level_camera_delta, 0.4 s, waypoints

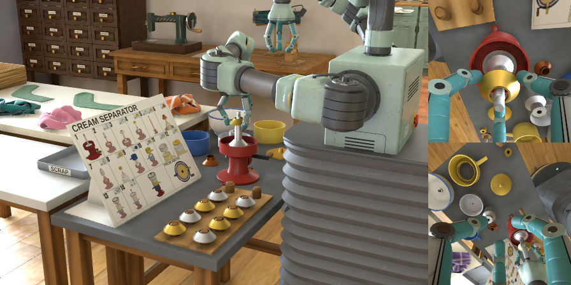R 225 294 1904, 0 100 0, -1 0 -100, 39, tips 0 -28 146, 24 14 146, -24 14 146. L 76 493 1689, 0 100 0, -99 0 13, 55, tips 0 35 146, 31 -18 146, -30 -17 147. Base. Camera 675, 0 32 95, 100 0 0

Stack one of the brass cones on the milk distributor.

R500500500500500500501t500500500i501500500m500500500 L500506499500500500485t500498499i497502499m502501500 B500500500
